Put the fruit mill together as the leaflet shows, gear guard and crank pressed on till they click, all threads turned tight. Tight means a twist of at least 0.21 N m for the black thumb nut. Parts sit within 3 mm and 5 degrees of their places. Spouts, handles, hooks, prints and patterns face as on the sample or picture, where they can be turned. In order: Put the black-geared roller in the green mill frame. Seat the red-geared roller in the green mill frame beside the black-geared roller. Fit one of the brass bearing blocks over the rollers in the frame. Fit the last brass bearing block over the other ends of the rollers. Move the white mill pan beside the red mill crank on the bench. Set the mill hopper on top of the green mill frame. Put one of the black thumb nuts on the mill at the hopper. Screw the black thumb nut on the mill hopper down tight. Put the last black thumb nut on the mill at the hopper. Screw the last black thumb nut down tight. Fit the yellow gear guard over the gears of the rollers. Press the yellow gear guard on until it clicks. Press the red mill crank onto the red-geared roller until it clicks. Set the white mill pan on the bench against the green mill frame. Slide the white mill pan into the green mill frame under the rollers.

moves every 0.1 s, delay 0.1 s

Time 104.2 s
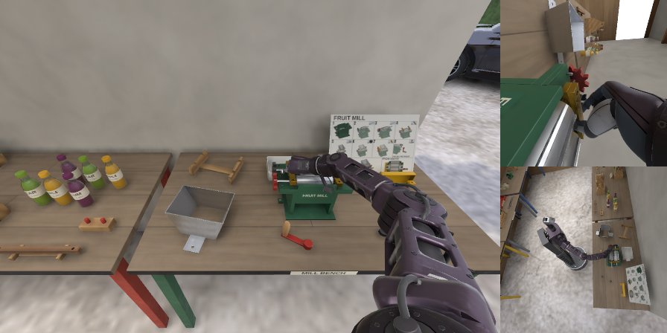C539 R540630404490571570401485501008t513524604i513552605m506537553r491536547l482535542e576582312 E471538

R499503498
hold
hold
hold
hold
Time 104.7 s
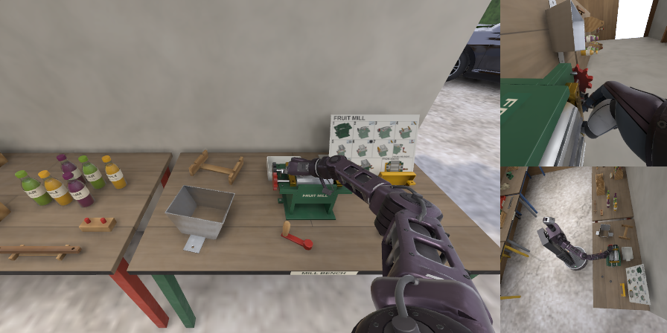C539 R540632404490571570401484501008t511524604i513553605m506537553r491536547l482535542e575583312 E471538

R499500498t504520493i503481492
Rt501506499i501494499
Rt500499500i500501500
R500500498t500497500i500503500
R500500498t501496500i500504500
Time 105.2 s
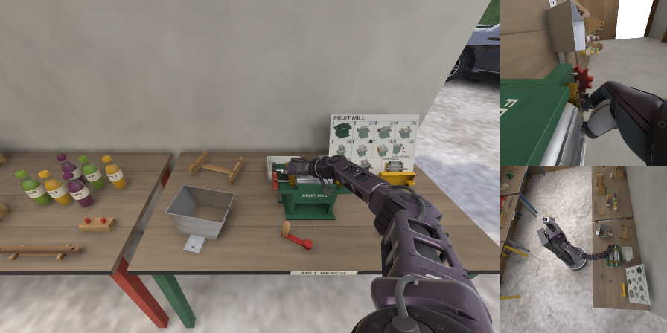C539 R539632404490571570401485501010t510523604i513554605m506537553r491536547l482535542e575583313 E471538

hold
hold
Rt502497500i500503500
R499499497t503497500i500504500
R500496494t503496500
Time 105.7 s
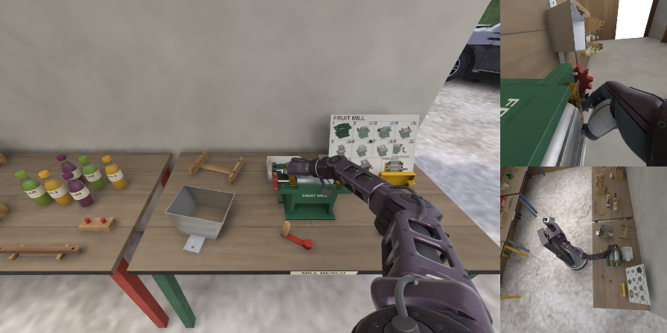C539 R540632404490571570401484501013t509521603i513555605m506537553r491536547l482535542e575583312 E471538

R500491490i500504500
R501484483t504497500
R502477479i500500501
R502471480t504499500i500498500
R501469486t501501501i500499500m500499503r500499502l500500501
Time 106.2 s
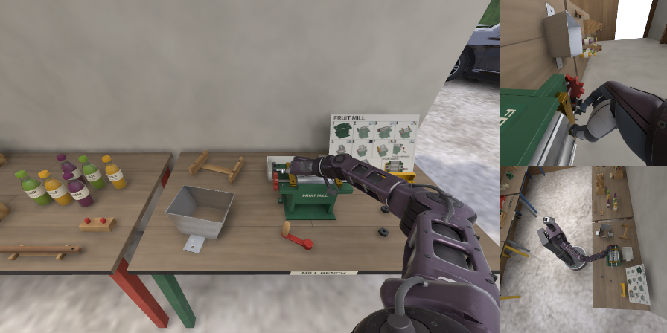C539 R540625398490571570401485501019t512517603i513559605m506537553r491536547l482535542e583578308 E471538

R500474493t500502501m500500505r500498505l500498504
R500482497m500500505r500500504l500499503
R499491499m500500505r500500503l501499505
Rm500500505r500500502
Rl501499503
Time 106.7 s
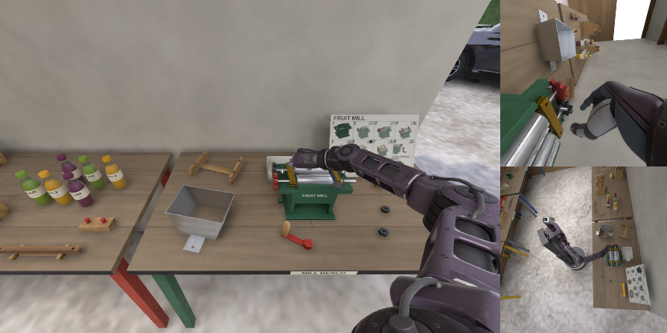C539 R541616395490571570401484501016t513519604i513559605m506537559r491535551l482533547e589571305 E471538

R499499499r500500502l500499502
Rm500500501l500500501
Rr500500502l500500501
hold
R498500500
hold
Rr500499501
hold
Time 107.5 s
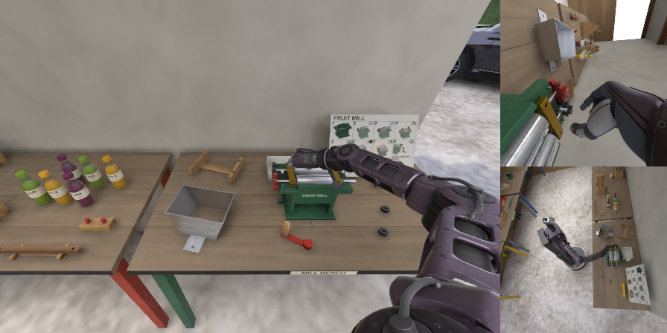C539 R541616395490571570401484501016t513519604i513559605m506537562r491534555l482533550e588571305 E471538

hold
B501499500
B505495500
B513488501
R500501502 B522480501
B531472502
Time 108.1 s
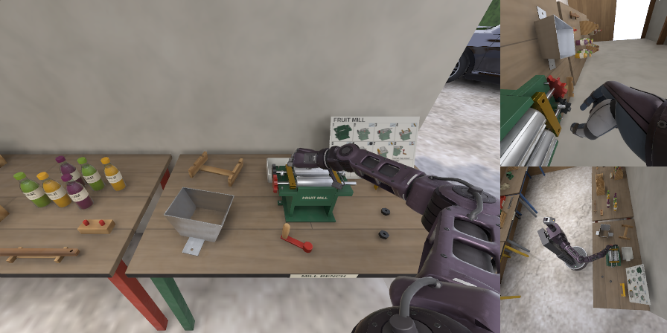C539 R541615396490570570401484501016t513519604i513559605m506537562r491533556l482533550e588572306 E471539

B537466502
B543460502
B546457502
B549455502
B548455503
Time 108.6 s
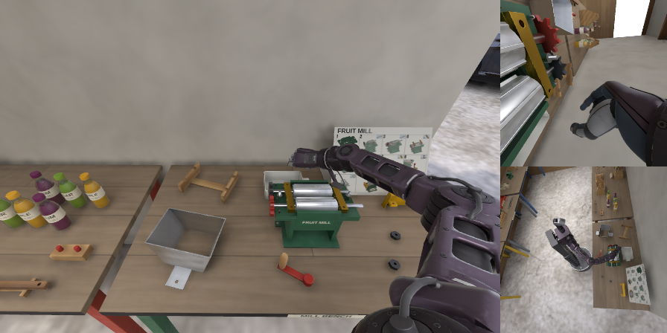C539 R541616396490571570401484501016t513519604i513559605m506537562r491533556l482533550e587572302 E471538

B548456503
B545459502
B540463502
B533469502
B526476502
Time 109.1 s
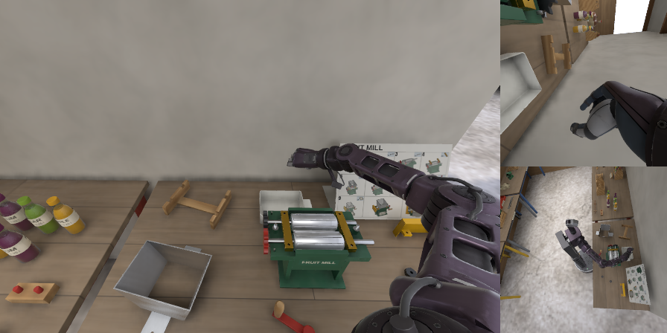C539 R541616395490571570401484501016t513519604i513559605m506537562r491533556l482533550e588571302 E471538

B518483501
B509491500
hold
hold
hold
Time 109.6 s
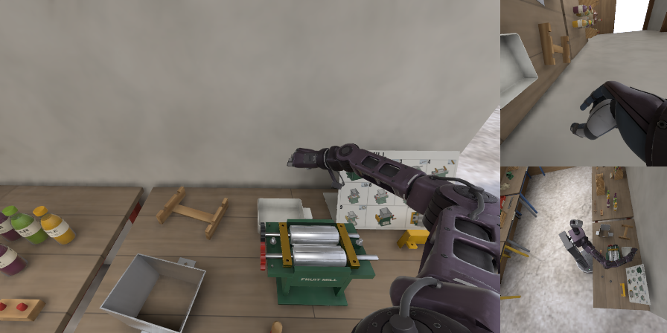C539 R540616395490571570401484501016t513519604i513559605m506537562r491533556l482533550e588571305 E471538

hold
hold
hold
hold
hold
